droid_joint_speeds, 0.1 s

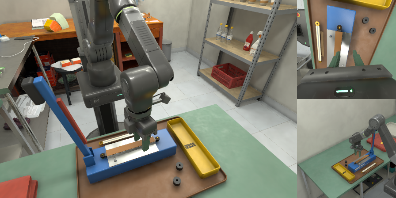R joints -7 44 83 0 53 88, 588 1 128, 0 1 -100, 99 16 0, 40. Torso joints 484. Base. Camera 928 -133 573, -73 35 -59, 44 90 -1

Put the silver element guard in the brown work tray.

[0.06, -0.06, 0.30, -0.07, -0.21, 0.52, 0.63, 0.000, 0.000, 0.000, 0.00]
